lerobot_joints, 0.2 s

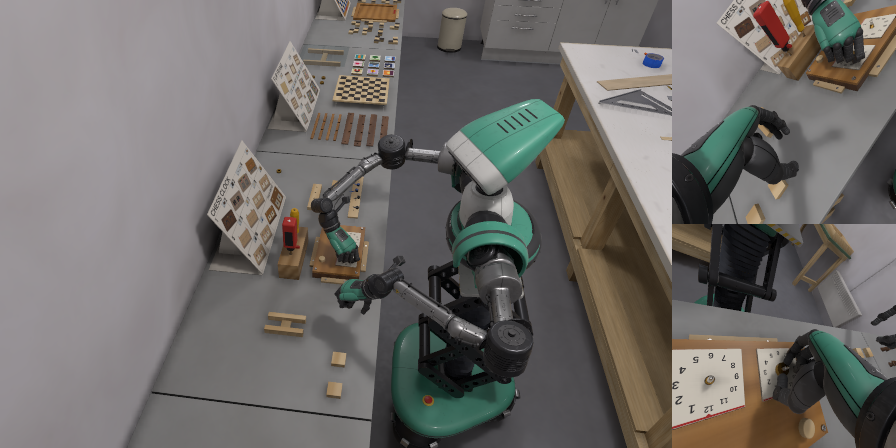R joints 92 19 -100 73 126 -81 -97, 446 1 904, 2 -2 -100, -81 58 -3, 6, tips 17 31 106, 18 62 108, 6 43 67, -9 40 59, -21 40 54. L joints 52 99 -49 137 81 -49 20, 392 267 994, 0 0 -100, -91 42 0, 44, tips 15 -17 124, 24 -77 125, 7 -77 125, -10 -40 66, -21 -39 59. Torso joints 271. Base. Camera 334 1166 2155, 9 -73 -68, -99 -13 1
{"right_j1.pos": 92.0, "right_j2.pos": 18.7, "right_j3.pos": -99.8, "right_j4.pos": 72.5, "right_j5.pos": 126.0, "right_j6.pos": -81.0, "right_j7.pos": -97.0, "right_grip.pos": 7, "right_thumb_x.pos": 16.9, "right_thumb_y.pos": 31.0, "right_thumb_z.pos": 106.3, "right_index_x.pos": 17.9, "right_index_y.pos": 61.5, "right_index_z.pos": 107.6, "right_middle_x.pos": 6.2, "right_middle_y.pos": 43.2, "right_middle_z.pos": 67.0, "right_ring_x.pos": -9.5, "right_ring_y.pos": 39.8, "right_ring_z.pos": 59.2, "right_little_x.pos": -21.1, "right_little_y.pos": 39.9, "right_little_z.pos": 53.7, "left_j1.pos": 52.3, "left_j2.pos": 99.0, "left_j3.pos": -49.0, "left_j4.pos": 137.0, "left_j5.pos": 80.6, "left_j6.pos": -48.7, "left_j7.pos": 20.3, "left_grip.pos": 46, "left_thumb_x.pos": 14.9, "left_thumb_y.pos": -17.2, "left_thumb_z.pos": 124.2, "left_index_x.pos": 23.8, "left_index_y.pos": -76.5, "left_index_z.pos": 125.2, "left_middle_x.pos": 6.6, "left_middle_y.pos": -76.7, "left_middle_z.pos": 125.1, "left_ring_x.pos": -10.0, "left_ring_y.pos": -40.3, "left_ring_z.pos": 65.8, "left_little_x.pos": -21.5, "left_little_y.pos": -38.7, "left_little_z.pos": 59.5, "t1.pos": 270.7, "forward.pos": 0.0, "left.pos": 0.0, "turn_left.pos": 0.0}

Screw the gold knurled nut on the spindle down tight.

{"right_j1.pos": 93.6, "right_j2.pos": 29.9, "right_j3.pos": -102.1, "right_j4.pos": 87.2, "right_j5.pos": 123.7, "right_j6.pos": -59.9, "right_j7.pos": -71.0, "right_grip.pos": 0, "right_thumb_x.pos": 17.6, "right_thumb_y.pos": 37.5, "right_thumb_z.pos": 103.2, "right_index_x.pos": 19.1, "right_index_y.pos": 52.4, "right_index_z.pos": 103.6, "right_middle_x.pos": 6.2, "right_middle_y.pos": 43.2, "right_middle_z.pos": 64.0, "right_ring_x.pos": -9.5, "right_ring_y.pos": 40.9, "right_ring_z.pos": 57.0, "right_little_x.pos": -20.8, "right_little_y.pos": 40.0, "right_little_z.pos": 52.4, "left_j1.pos": 52.4, "left_j2.pos": 98.9, "left_j3.pos": -48.9, "left_j4.pos": 137.0, "left_j5.pos": 80.6, "left_j6.pos": -48.9, "left_j7.pos": 20.3, "left_grip.pos": 46, "left_thumb_x.pos": 15.0, "left_thumb_y.pos": -17.8, "left_thumb_z.pos": 124.3, "left_index_x.pos": 23.7, "left_index_y.pos": -75.7, "left_index_z.pos": 125.1, "left_middle_x.pos": 6.6, "left_middle_y.pos": -76.8, "left_middle_z.pos": 125.0, "left_ring_x.pos": -10.0, "left_ring_y.pos": -40.4, "left_ring_z.pos": 65.4, "left_little_x.pos": -21.3, "left_little_y.pos": -38.6, "left_little_z.pos": 59.5, "t1.pos": 269.8, "forward.pos": 0.0, "left.pos": -0.1, "turn_left.pos": 0.0}
